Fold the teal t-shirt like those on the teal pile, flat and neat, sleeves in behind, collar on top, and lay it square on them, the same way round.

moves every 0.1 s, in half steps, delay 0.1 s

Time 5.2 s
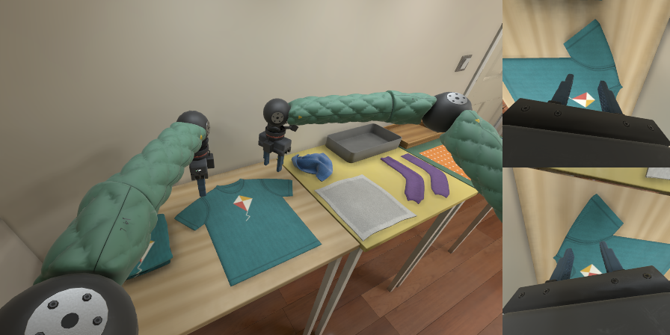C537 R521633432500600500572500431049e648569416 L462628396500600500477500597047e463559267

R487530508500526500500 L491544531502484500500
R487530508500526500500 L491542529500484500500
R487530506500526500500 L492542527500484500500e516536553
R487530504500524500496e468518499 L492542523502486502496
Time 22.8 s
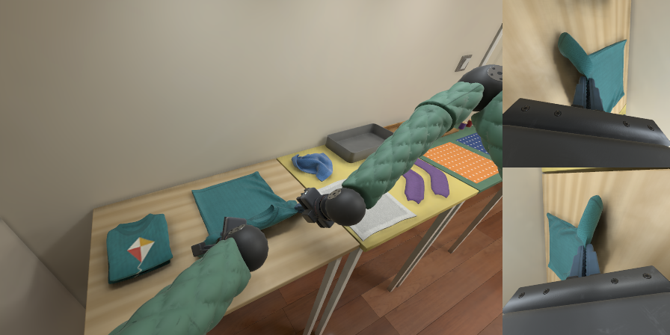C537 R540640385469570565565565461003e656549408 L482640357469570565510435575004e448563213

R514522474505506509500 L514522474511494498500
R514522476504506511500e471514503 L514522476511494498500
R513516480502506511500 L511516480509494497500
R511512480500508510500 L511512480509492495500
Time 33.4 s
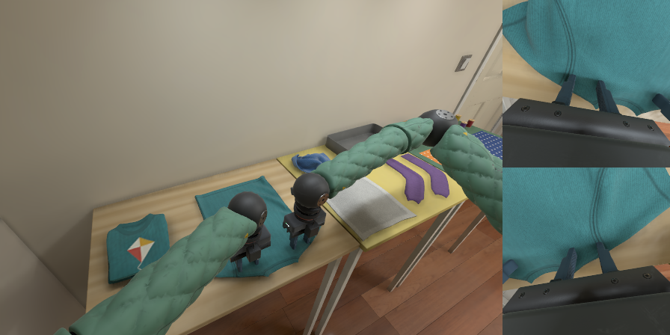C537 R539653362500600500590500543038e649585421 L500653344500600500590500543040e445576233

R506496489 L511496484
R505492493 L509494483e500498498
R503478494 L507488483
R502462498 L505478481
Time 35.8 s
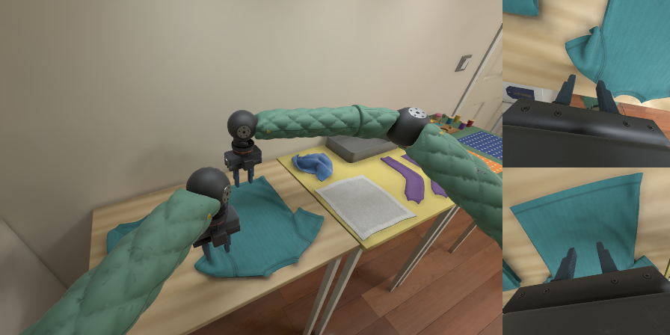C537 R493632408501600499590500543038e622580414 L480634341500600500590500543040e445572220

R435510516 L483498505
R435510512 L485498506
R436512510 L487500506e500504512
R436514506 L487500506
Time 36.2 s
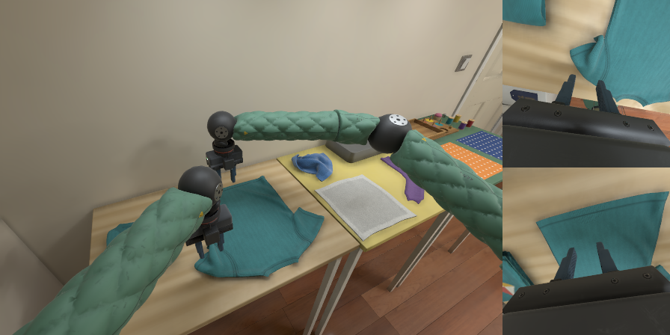C537 R478635412501600500590500543038e607583408 L476634343500600500590500543040e444573220

R437516504 L487500506
R439514504 L487502506
R441516502 L487504504
R445516499 L489504504
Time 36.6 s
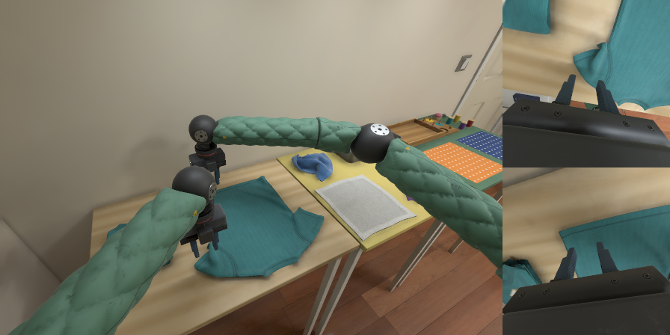C537 R464639413501600499590500543038e592587401 L472635344500600500590500543040e444573221

R468510499
R490500498 L500498500
R504494501 L504496501
hold
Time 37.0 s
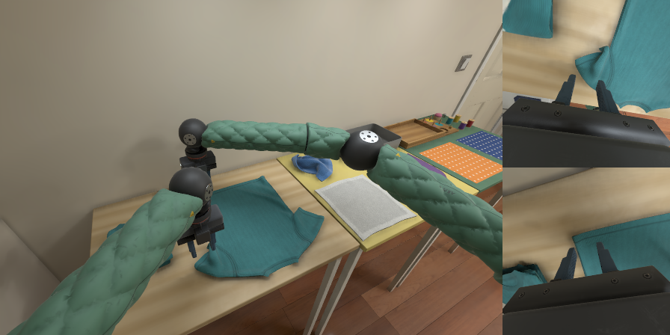C537 R457641413500600500590500543038e584589396 L471636344500600500590500543040e444574221

hold
hold
R496504497 L496508499
R492508499502500498500 L494518499502500498500
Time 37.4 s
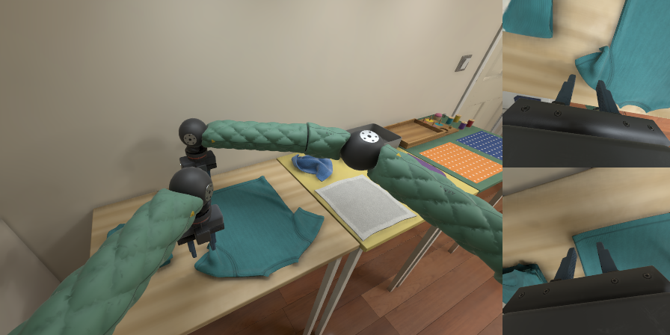C537 R457641413500600500590500543038e584589396 L470636344500600500590500543040e444574221

R490514498503500496500 L490526498503500496500
R490516496503500496497 L490530498503500496497
R490518496503500496500 L490532500503500496500e494522509
R490520498503500496496 L492530501503500496500
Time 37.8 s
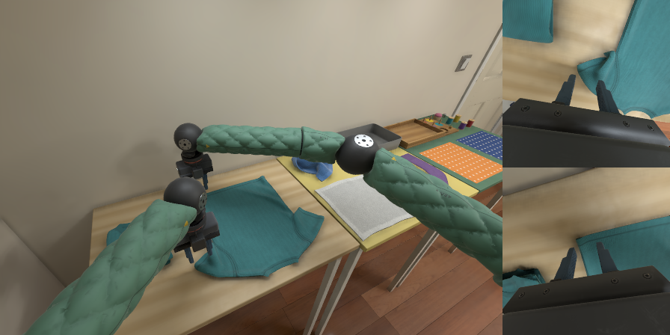C537 R454645413503600502590497544038e580591393 L468643344503600501590497543039e443578220

R494522499503500496500 L494530499503500496500
R496522499503500496500 L496530497503500496500
R498520498 L498526500
R502518498 L502522500500500498500
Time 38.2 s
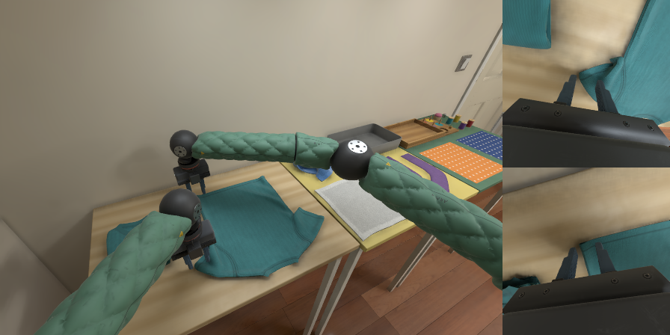C537 R452650413506600503590493543034e576594390 L466650344506600503590493543037e442582218

R504514501500500500500 L504518501
R504514501 L504514501
R504512499 L502510498
R504508499 L502506498
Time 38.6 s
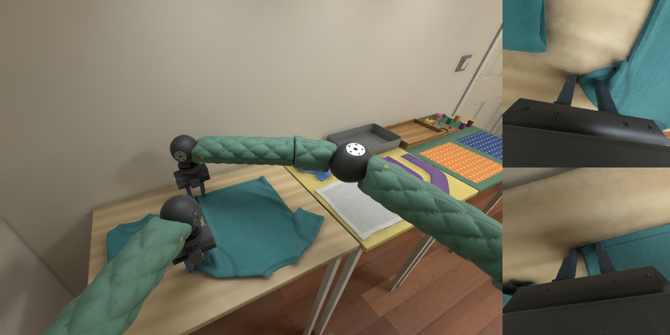C537 R452654413506600503590493543034e575596390 L466655344506600503590493543037e441584219

hold
R504504501
hold
hold
R506502501500500498495 L506502501500500500495
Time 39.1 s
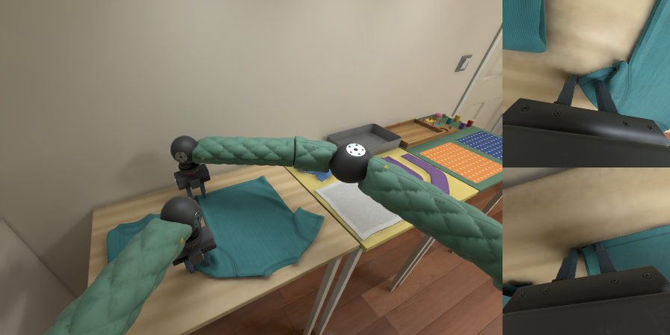C537 R452655413506600503590494543034e575596390 L466655344506600503590493543036e441585219

R510502504500500498490 L510502504500500500489
R512502504 L512502504
R513502504500500500485 L512500504500500498495
R513502504 L512500504
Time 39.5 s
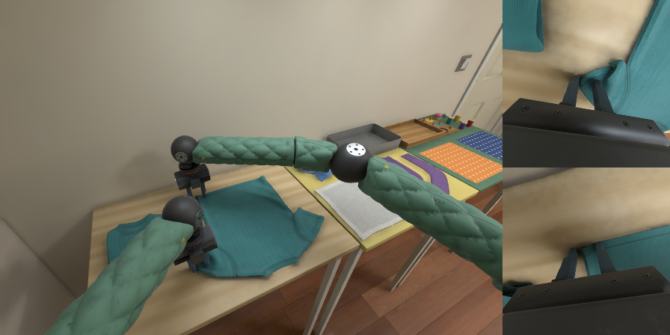C537 R453655413506600503590494544035e576596390 L467655345506600503590493543020e441584220

R513502504500500498480e484508487 L510500504500500500495e500502514
R510502502 L510500504
R508502501502500500493 L510500502500498500493
R510502502500500500493 L510500502500498500493
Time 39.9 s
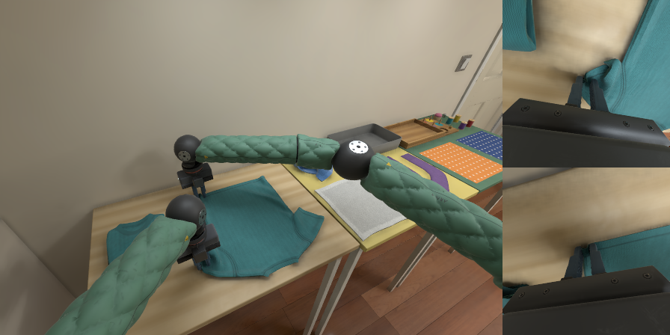C537 R455655414506600503590493543007e577595392 L468655346506600503590493543007e441584221

R508502501500500500495 L508500503500500500495
hold
hold
hold
R504498501 L500496498
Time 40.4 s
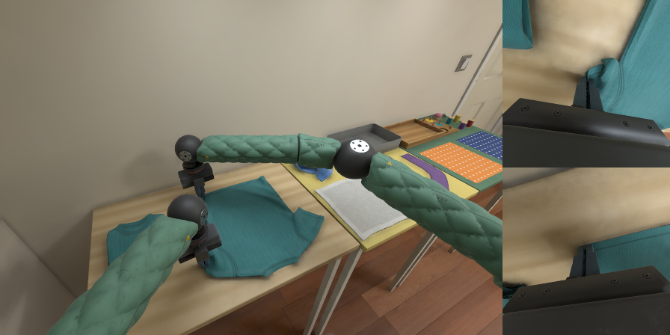C537 R455655414506600503590493543003e578595392 L469655346506600503590493543003e441584221

R504496501 L501490496
R506494499 L499484496
R506490499 L501480496
R506486501 L501476496
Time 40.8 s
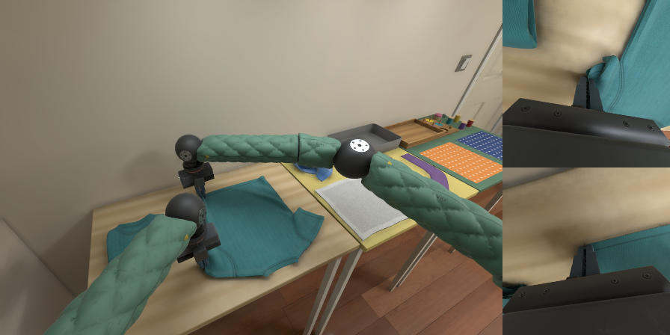C537 R456654414506600503590493543003e579594393 L468653345507600503590493543003e441583220

R506486501 L501476496
R508486501 L503474496
R508486501 L503472496
R508484501500500502500 L506468499500500502500e504488511
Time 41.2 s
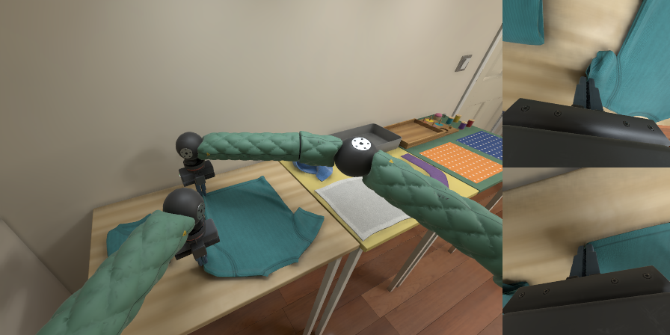C537 R457652415506600503590493543003e579593393 L468648345506600503590493543003e442582219

R510484502497500504500 L510464502
R512482504497500506500 L519454505497500504500
R513480504497500506500 L529450509497500506500
R515480505497500506500 L538446514497500506500
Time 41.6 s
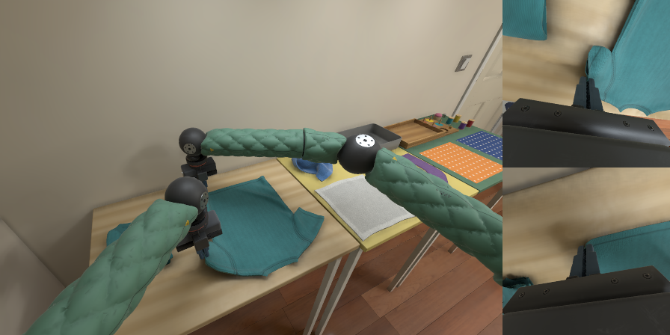C537 R458649415503600502590496543003e582592395 L471640345505600502590495543003e443578220

R515480505497500506500 L541446519497500504500e512472540
R515482505497500508500 L545452520497500504500e513472545
R517484507495500507500 L549460520497500504500e514476549
R517490507494500509500 L549474522497500506500e514482551
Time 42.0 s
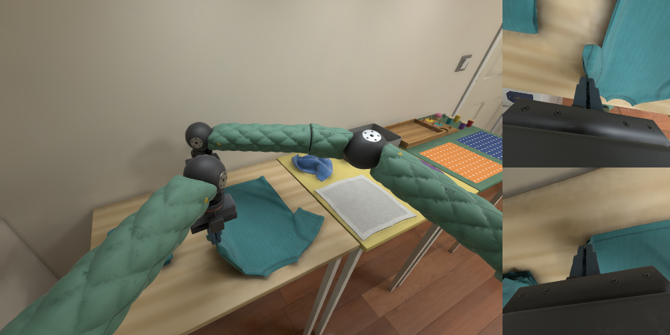C537 R461645417499600500590501543003e587590399 L480630349501600501590499544003e446570226

R513496506494500513500 L549486522496500510500e515484555
R515496507491500517500 L551492525494500511500e518480562
R515496505491500519500 L553494525494500511500
R515496505491500519500 L557496526494500513500
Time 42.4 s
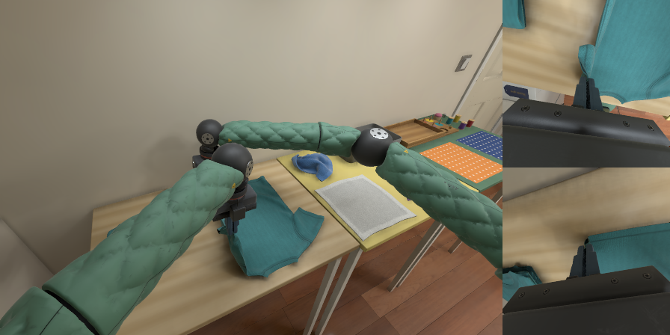C537 R464645418489599495589513543003e595592404 L490627354495600497590506544003e450564236

R515496505491500519500 L555498523494500513500
R513496504491500521500 L553498523493502515500e531478572
R512498504488500522500 L551500523493502515500e535476573
R513500504488500522500 L549506522491500519500
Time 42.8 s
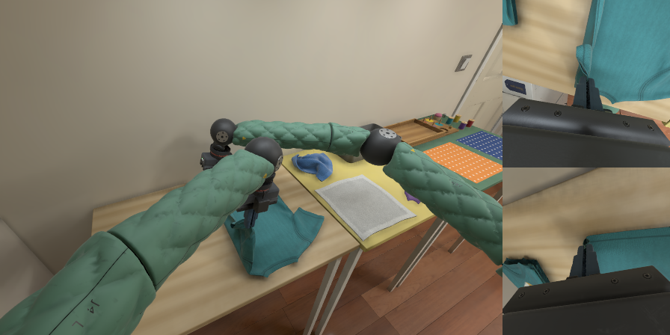C537 R466645419474596488586528542003e605596410 L501628359484598493589518542003e456558248

R513502504488500524500 L545518522491500521500
R512506504488500524500 L541528519491500521500
R510508504488500522500 L538534516491500521500
R508506501488500522500 L534536514491500521500
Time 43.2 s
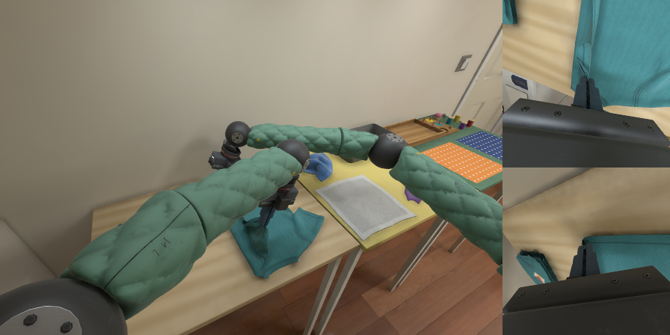C537 R468646420458589480580546538003e616603416 L511632364470594486585533541003e464553263

R506504501488500522500 L528534513491500519500
R506506501491500519500 L525528510491500517500e536504565
R504506499493500517500 L519528507491500515500e533506558
R505506497493500515500 L517526505494500513500e530510552
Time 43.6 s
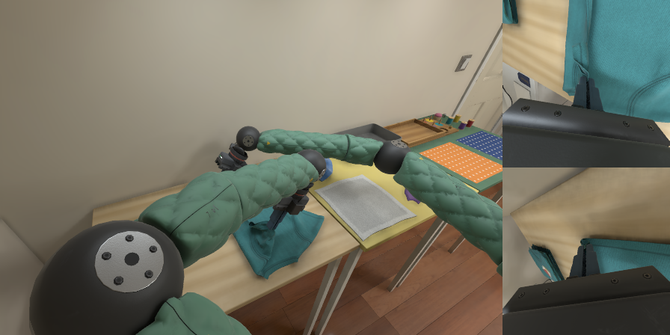C537 R470648421445580474572561534003e625611420 L517640367457588479579548538003e473552277

R504504499493500515500 L513524504494500513500
R502504498493500515500 L512522502494500511500
R502502500494500513500 L512522502494500511500
R504504501494500511500 L508522501496500512500
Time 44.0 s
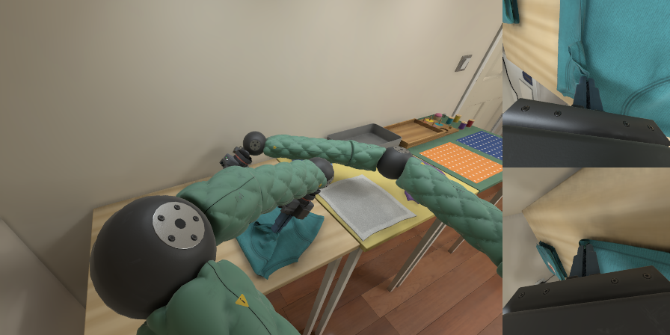C537 R471650422437572470564570531003e630618421 L520646368449582475574557536003e479552286

R502502498494500511500 L506518501496500510500
L504508499497500506500
hold
L499498496
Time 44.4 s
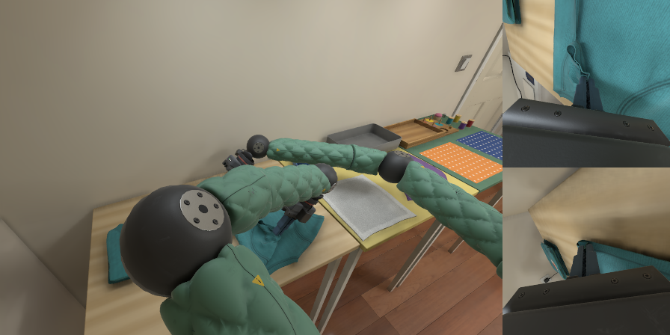C537 R471651422433567468560574529003e633623422 L521650369444579473571562534003e483553291

hold
hold
R500498498
R499498496 L500498498
hold
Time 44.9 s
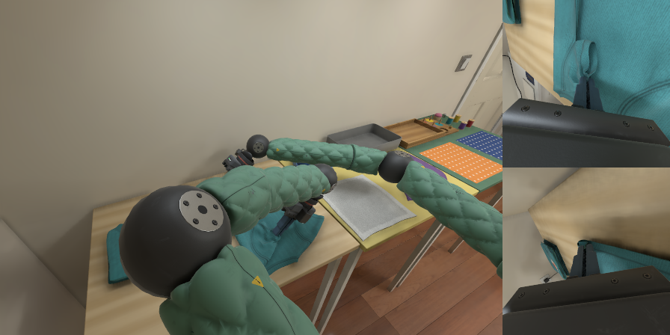C537 R471651422433567468560574529003e633623422 L521650369444579473571562534003e483553291

R499498496
hold
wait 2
R497492495503500496517 L495494495502500498521
R493488493503500494500 L491490492503500496500
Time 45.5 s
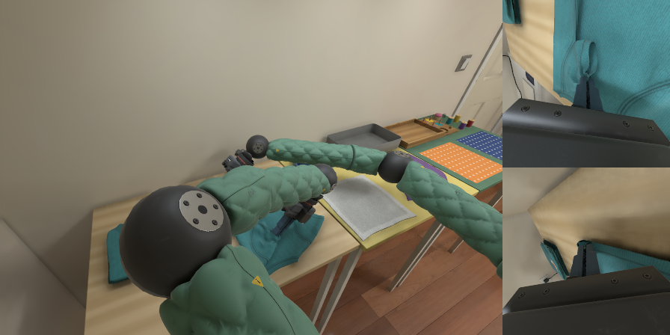C537 R471651422433567468560574529003e633623422 L521650369444579473571562534003e483553291

R493486493503500492500 L491490492503500496500
R497492495504500490500e475484492 L495492495503500496500
R502496498506500487500 L500494498504500490500
R506496501511500482500 L504498499506500487500
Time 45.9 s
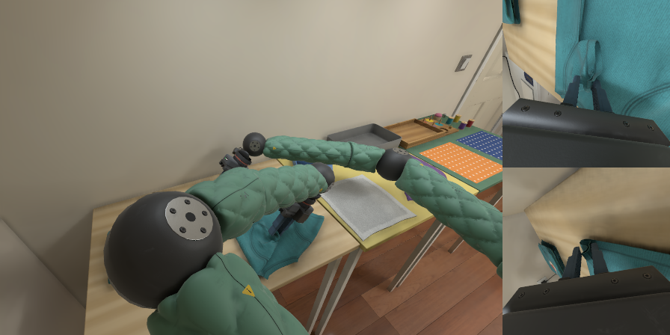C537 R469650421437571469564570531020e630619421 L519649368447581475573559535024e480553288

R510504502512500478500 L508504499509500483500
R512500502512500476500 L513502504509500481500
R515502505512500476500 L515504507509500479500
R517502507512500476500 L519504507509500481500
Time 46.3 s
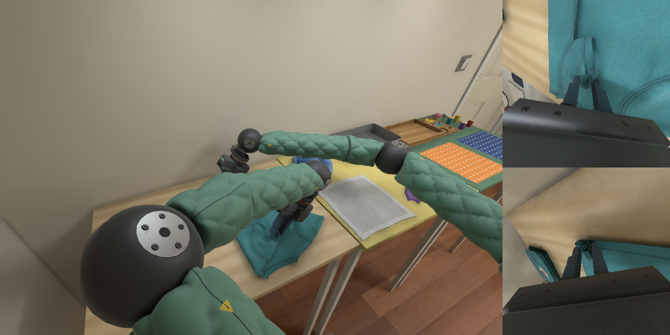C537 R471650422449582475574557536020e625611420 L521649369457588479579548538024e475555285

R519502507512500476500 L519502507509500483500
R519502507512500478500 L519500507509500483500
R521500508511500480500 L521502508509500483500
R523502508511500480500 L523502508509500485500
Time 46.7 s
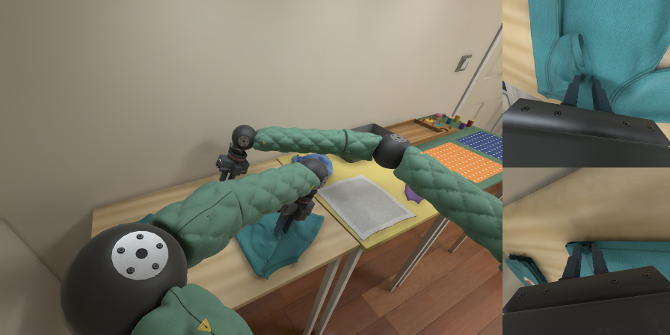C537 R475652424464592483583540540020e621604418 L525650371469594485585534541024e471560282

R525500510511500480500 L525502510509500485500
R525500510509500479500 L525500510509500485500
R525496510509500481500 L525498510507500485500e494526501
R527494508509500485507e477488490 L525496508506500487505
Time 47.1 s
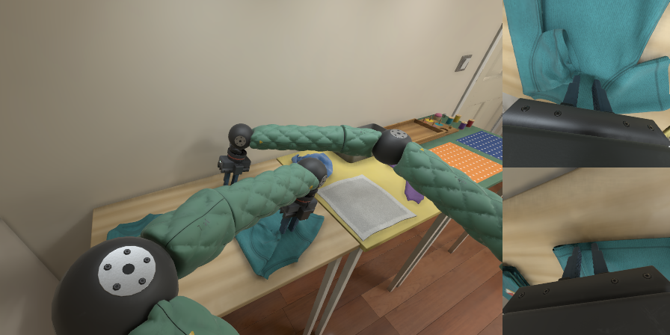C537 R480652426479597490588524542020e618599417 L530651374480598491588522542024e468564281

R527488510506500489500 L527488510506500491500
R529478511504500490510 L527482510506500491509
R529480511504500490500 L527482510504500490500
R525480510503500492500 L523482510503500492500
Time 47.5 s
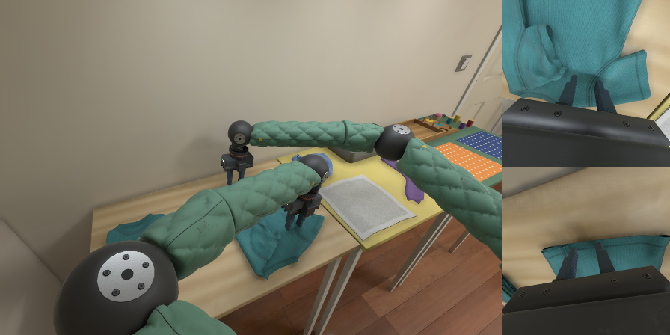C537 R486651429488599494589513543033e619594416 L536649376488599495589513543033e468566281

R515486505503500494500 L515486507
hold
hold
hold
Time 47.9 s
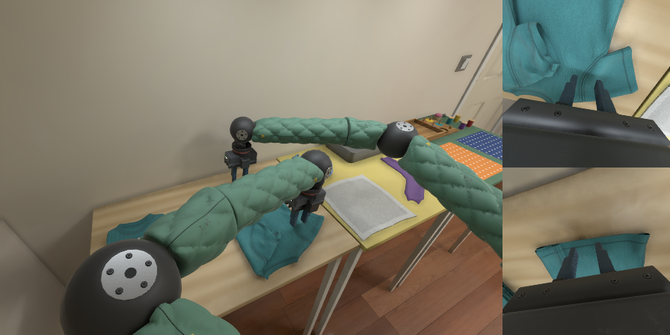C537 R490648431492600496590509543033e620592416 L539647378492600496590509543033e468566282

R500496498
hold
R502494498
hold
hold
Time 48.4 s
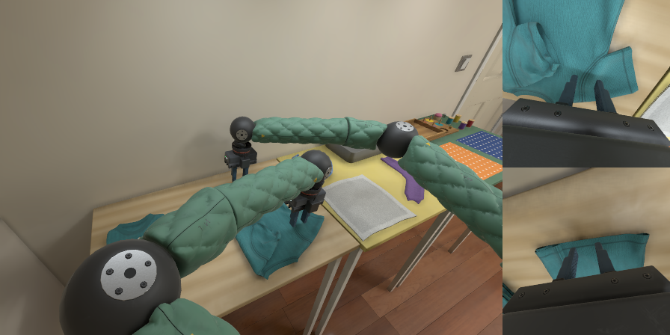C537 R490648431492600496590509543033e620592416 L539647378492600496590509543033e468566282

hold
R510492502 L512492502502500498500
R521488508502500498500 L521488508503500496500
R528486513 L527486510
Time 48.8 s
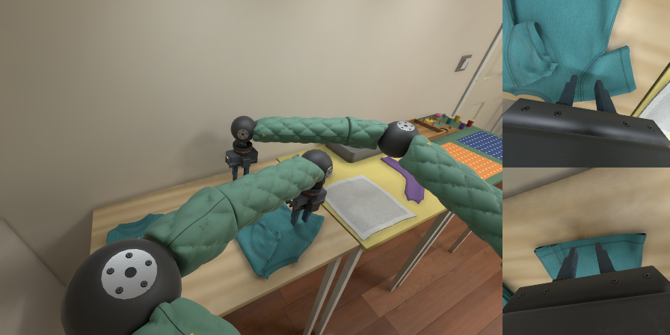C537 R491647431493600496590508543033e621592416 L540647378493600497590508543033e468566283

R527488510500500498500 L525488510
R527488510 L523488510
R525488508 L521490508
R523490508 L521490508e515504521
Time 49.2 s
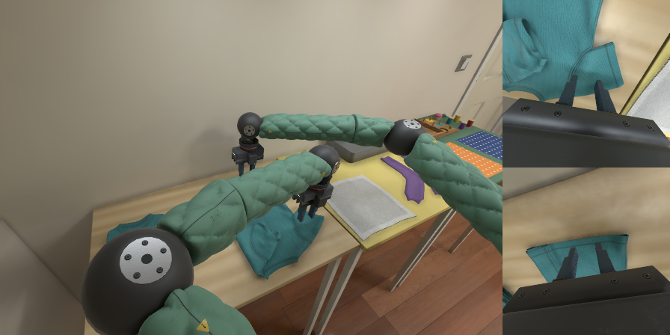C537 R497646434494600497590507543033e626591418 L546645381493600497590508543033e471566286

R525490510 L521490508e515504521
R525490510 L521490508e513506520
R523490508 L523490510e513508522
R523492508 L521492509e513510522
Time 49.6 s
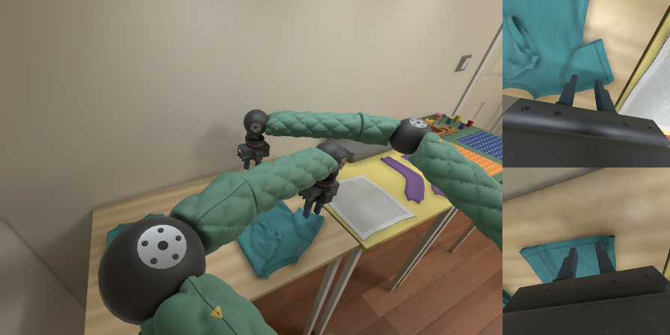C537 R503644437493600497590507543033e631591419 L551643383493600497590508543033e474564289

R523492508 L519492507e511510520
R521494508 L519492507e511510520
R521494508 L517494507e511510520
R521494508 L517496507e511512520
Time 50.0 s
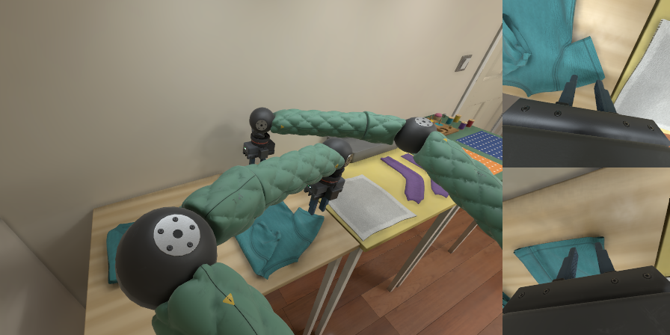C537 R507643439493600497590507543033e636590420 L555642386493600497590507543033e478563293

R521494508 L517494507e511512520
R519494505 L517494507e511512520
R519496505 L517496507e511512520
R512496502 Le506512513
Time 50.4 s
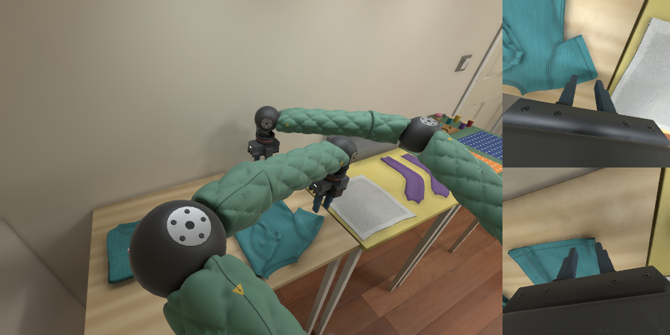C537 R512643441493600497590507543033e640590421 L559642388493600497590508543033e480563295

hold
R499496496
hold
hold
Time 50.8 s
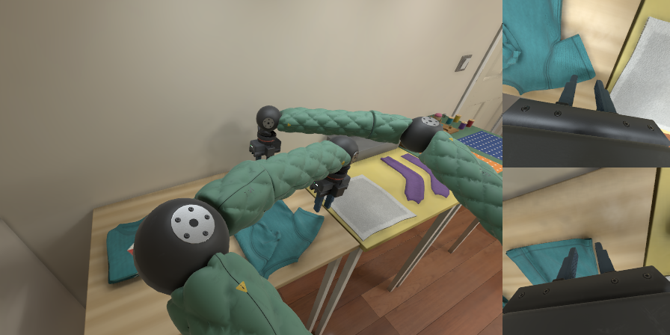C537 R513643441494600497590507543033e641590421 L559642388493600497590507543033e481563296

hold
R501502496 L504504499500500500503
R501508494500500500503 L506512499
R503514494e488510500 L506518499
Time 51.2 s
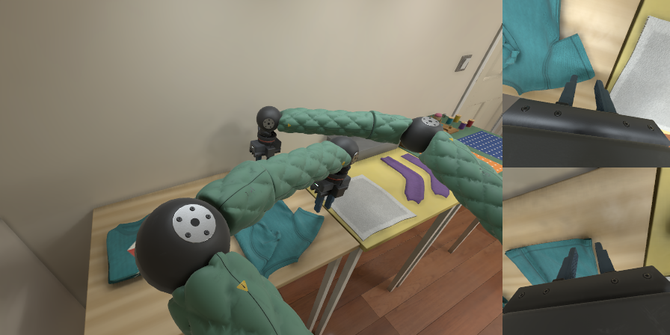C537 R513643441494600497590507543033e642591421 L560643388493600497590508543033e481563297

R503516492 L506520499
R501518492 L506520499
R501520494 L506522499
R501520496 L504524499
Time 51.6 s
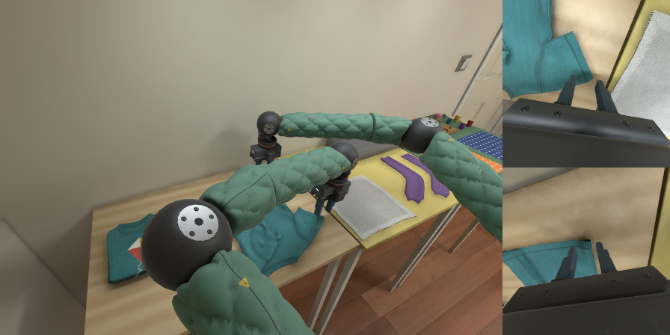C537 R514648440494600497590507543036e642591422 L561648389493600497590508543036e482566299

R501520496 L502524498
R501518496 L500520498
R500516498 L498516498
R500514498 L498512498
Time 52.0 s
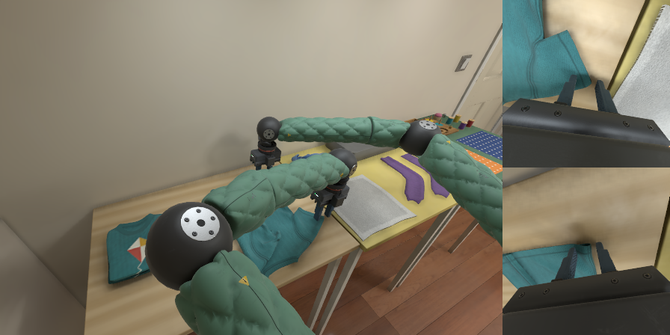C537 R514653440494600497590507543036e643594422 L562653389493600497590508543036e482569300

R501510496 L500510498
R501504496
hold
hold
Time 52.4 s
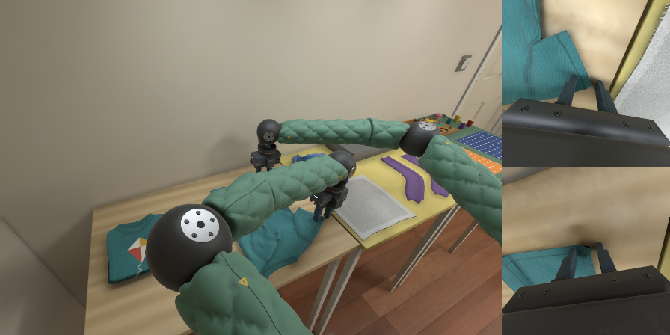C537 R514655440494600497590507543036e643595422 L561655389493600497590507543035e481570301

R497502495500500500495 L497502495500500500495
R493502493500500500490 L493502493500500500490e498508502
R491502492 L491502492
R491500492500500500494 L491502492500500500489
R491500492 L491500492
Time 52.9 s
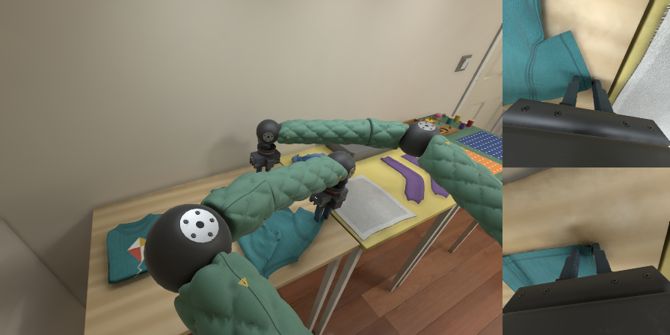C537 R513655440494600497590507543027e642595422 L561655389494600497590507543026e481570300

R493500495500500500495 L493500493500500500495
R493500495 L493500495
R493500493500500500492 L493500495500500502492
R495500493500500500492 L493500493500500502492
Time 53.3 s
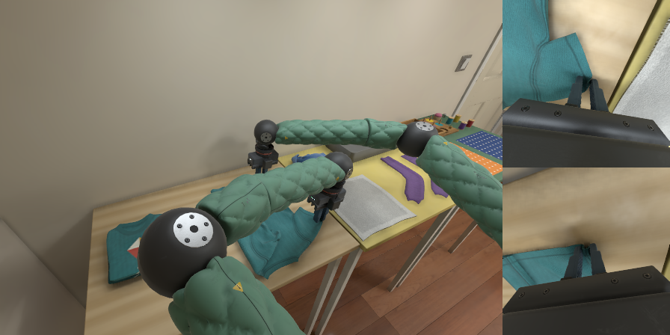C537 R511655439494600497590507544016e640595422 L559655388494600497590507543015e480570299

R497500495500500500495 L497500493500500500495
hold
L499500496
hold
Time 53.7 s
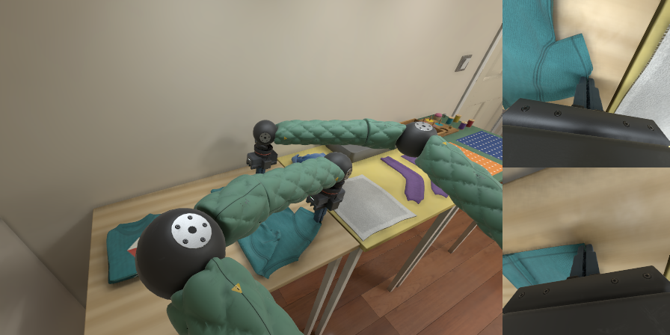C537 R510655438493600497590507544003e639595422 L558655387493600497590507543003e479570298

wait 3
R500498498 L499496496
R500494498 L499490496
R498492498 L499484496
R498490498 L499480496
R499488496 L499478496
